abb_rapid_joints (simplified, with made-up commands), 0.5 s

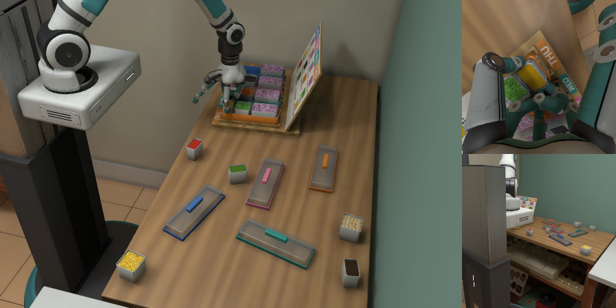R joints -45 36 111 -4 33 -50, 414 340 67, 2 -3 -100, -14 99 -4, 39, tips 0 -50 147, 110 -36 130, 9 14 146, -9 14 146, 20 7 94. Torso joints 770. Base. Camera 810 -951 954, -22 74 -64, 95 30 2
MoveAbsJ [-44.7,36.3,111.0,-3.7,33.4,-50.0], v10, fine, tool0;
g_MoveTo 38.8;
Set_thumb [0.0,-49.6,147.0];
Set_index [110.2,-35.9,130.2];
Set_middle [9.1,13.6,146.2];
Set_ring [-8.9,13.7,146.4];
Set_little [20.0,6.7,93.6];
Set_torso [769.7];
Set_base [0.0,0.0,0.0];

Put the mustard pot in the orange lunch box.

MoveAbsJ [-44.7,36.4,111.0,-3.8,33.3,-49.9], v10, fine, tool0;
g_MoveTo 66.6;
Set_thumb [0.0,-60.1,146.1];
Set_index [112.3,-36.8,128.4];
Set_middle [18.0,25.2,144.2];
Set_ring [-18.2,25.8,144.4];
Set_little [20.0,6.8,93.3];
Set_base [0.0,-0.2,0.0];
